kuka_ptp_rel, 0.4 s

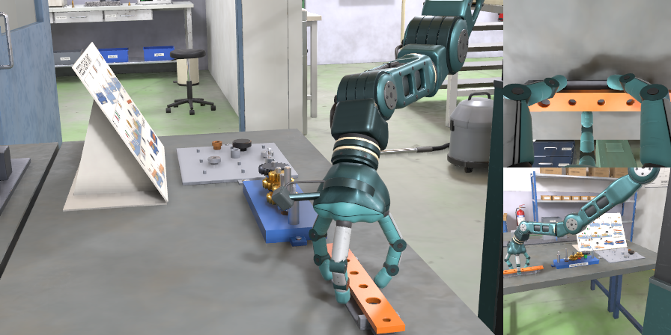R joints -32 45 43 10 -49 165, 581 326 25, 0 0 -100, -73 -69 0, 64, tips 0 -40 152, 35 20 152, -35 20 152. Torso joints 759. Camera 1050 1047 429, -40 -87 -28, -91 42 -2

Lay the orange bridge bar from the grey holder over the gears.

PTP_REL {A1 -0.01, A2 0.18, A3 -0.42, A4 0.02, A5 0.21, A6 -0.04}
GRIP(50.6)
SET_thumb({thumb_x 0.0, thumb_y 7.1, thumb_z 0.0})
SET_index({index_x -6.7, index_y -3.4, index_z 0.0})
SET_middle({middle_x 6.9, middle_y -3.1, middle_z 0.0})
